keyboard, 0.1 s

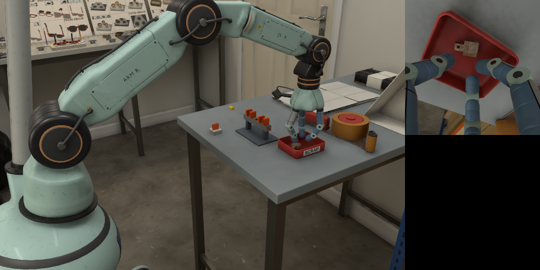R 278 478 953, 0 100 0, 88 0 48, 24, tips 0 -32 147, 12 6 147, -12 7 147. Camera 522, -2 44 90, 100 4 0

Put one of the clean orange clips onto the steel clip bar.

> a1 r12 w1
